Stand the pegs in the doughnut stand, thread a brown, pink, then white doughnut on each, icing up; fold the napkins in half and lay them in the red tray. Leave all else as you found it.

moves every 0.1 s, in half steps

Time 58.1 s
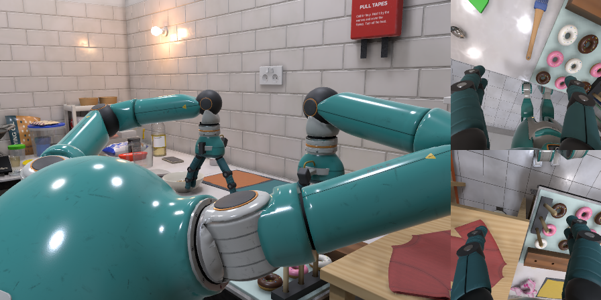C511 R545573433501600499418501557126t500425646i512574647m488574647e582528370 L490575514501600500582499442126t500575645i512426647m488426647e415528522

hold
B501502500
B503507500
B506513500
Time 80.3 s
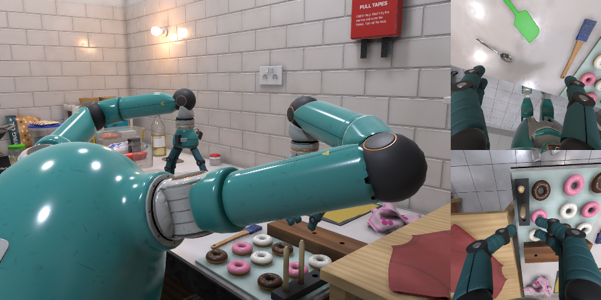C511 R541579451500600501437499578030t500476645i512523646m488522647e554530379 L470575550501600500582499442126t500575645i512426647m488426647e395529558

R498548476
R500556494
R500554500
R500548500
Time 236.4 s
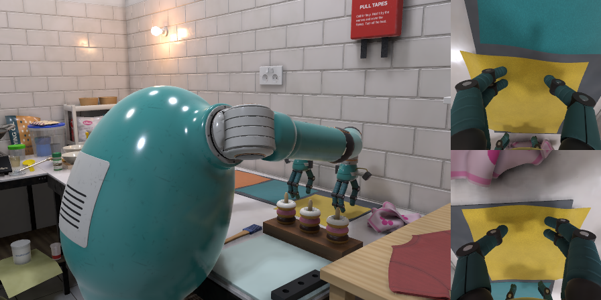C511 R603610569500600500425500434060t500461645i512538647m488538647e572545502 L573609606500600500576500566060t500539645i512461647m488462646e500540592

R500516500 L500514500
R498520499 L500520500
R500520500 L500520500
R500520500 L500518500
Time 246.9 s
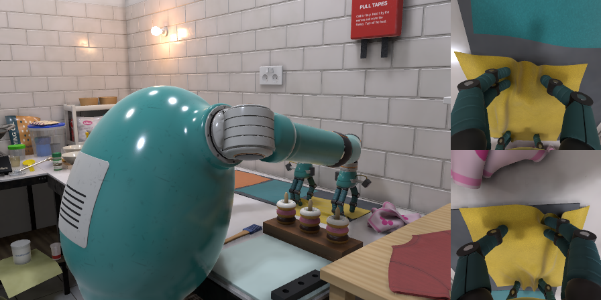C511 R603616568500600500425500434060t500461645i512538647m488538647e571548502 L573615602499600499576501565041t500528643i512470645m488469645e502543590

Lt500484497i500515498m500514498
Lt500495500i500509500m500510500
Lt500501502i500504501m500505501
Lt500503502
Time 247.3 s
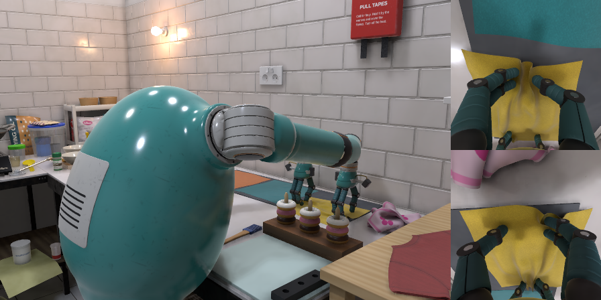C511 R603616568500600500425500434059t500461645i512538647m488538647e571548502 L573616602499600499576501565023t500519643i512481645m488476645e501543589

R501504503 L501500503t500504502i500500501m500503501
R502496501m500501500 L501492503i500499501
R502486501 L501482503t500503501
R500474500i500499500 L500468500t500506501i500493501m500496501
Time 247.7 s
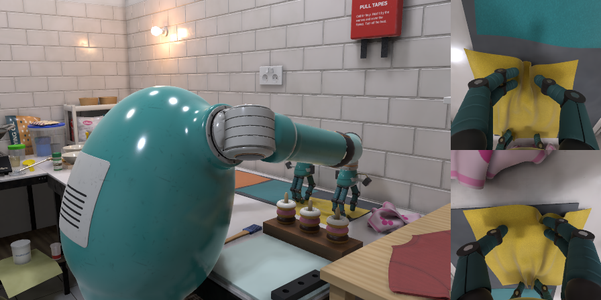C511 R603614569500600501425500434059t500461645i512535647m488539647e572548501 L574613602499600499576501565026t500523644i512480646m488479646e501542591

R499468502500500500500i500502500m500500499 L498464499501500498500t500513501i500485501m500487501
R500470500m500499500 L500470500t500519501i500478501m500480501
R499480502 L500480500
R500492500 Lt500509500i500490500
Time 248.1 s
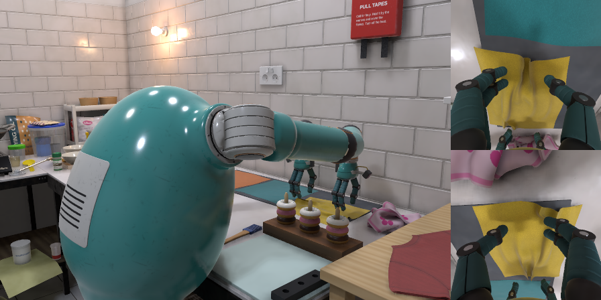C511 R603608569500600500424500434059t500461645i512537647m488538647e573545500 L573607602500600500576500565063t500541645i512460647m488461647e499539593

Ri500501500
hold
Lt500501500
R497500497t500508500i500492500m500492500 L497500497t500492500i500508500m500508500
R488500492t500512500i500488500m500488500 L490500492503500499500t500488500i500512500m500512500
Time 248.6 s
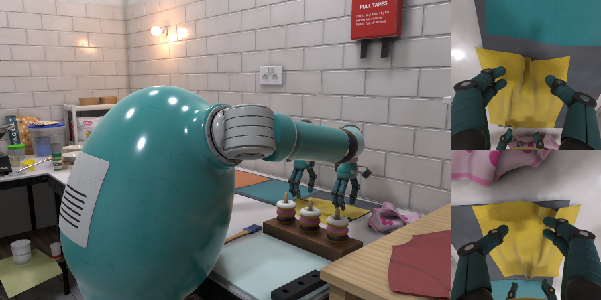C511 R602608568500600500425500434052t500465646i512534647m488534647e573545500 L573607602500600500576500565060t500539645i512462647m488462647e499538594

R477500486503500499500t500512500i500488500m500488500 L481500487t500488500i500512500m500512500
R470498482503500497500t500503499i500497499m500497499 L473500480503500499500t500488500i500512500m500512500
R466498476503500497500t500511497i500491498m500491498 L470500477501500496500t500495499i500504499m500505499
R464498475501500496500t500502500i500499500m500498500 L468500476501500496500t500498500i500502500m500503500
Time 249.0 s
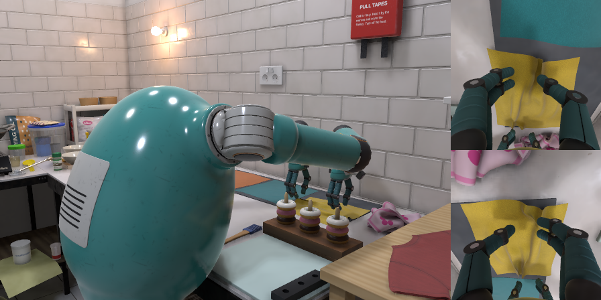C511 R596608564503600503425504434030t500476644i512524646m488524646e579549490 L567606598503600502576497565036t500527645i512473646m488474647e492538601

R466502476501500498500t500510497i500492498m500491498 L469504479501500496500t500497499i500503499m500504499
R469508479503500499500t500499502i500500501m500500501 L475508481t500487497i500511498m500511498
R472514482503500499500t500505499i500496499m500496499 L478516484503500499500t500499500i500501500m500501500
R480520485t500496502i500502501m500503501 L484520486t500492499i500506499m500507499
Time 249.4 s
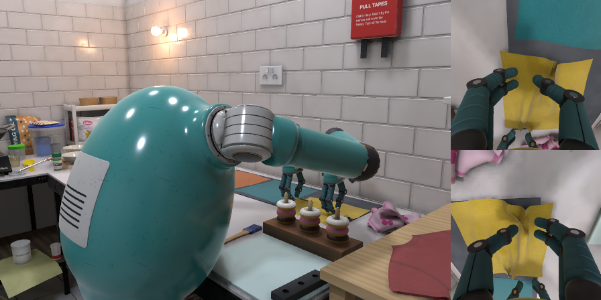C511 R589609560505600504425506434024t500480644i512521646m488521646e581552483 L562608594505600504576494565025t500521644i512478646m488479646e487539606

R487520489501500498500 L488520492t500504502i500498501m500497501
R492516493i500502501 L492514493
R495510496 L495510496501500498500
hold
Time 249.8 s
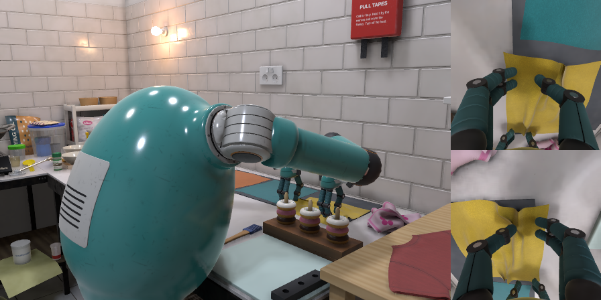C511 R588612558506600505425507435030t500476646i512523646m488523646e582554481 L561611593506600504575493565028t500523645i512478646m488478646e485540607

R500502500 Lt500501500
hold
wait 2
R500504500503500499500 L500506500
R500510500 L500512500
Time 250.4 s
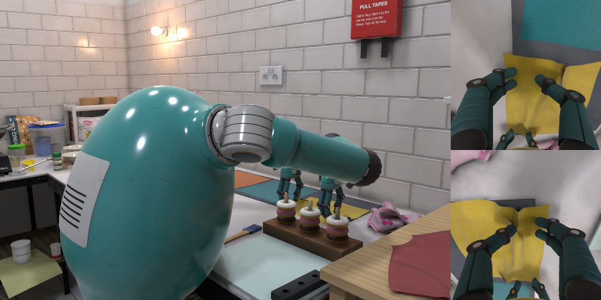C511 R588613559506600505425508435030t500476646i512523646m488523646e582555481 L561611593506600504575493565029t500524645i512477646m488478647e485540607

R500514500501500496500 L500514500
R500514500503500497500 L501514498501500498500
R500514500503500497500 L500514500
R500512500503500497500 L498512499
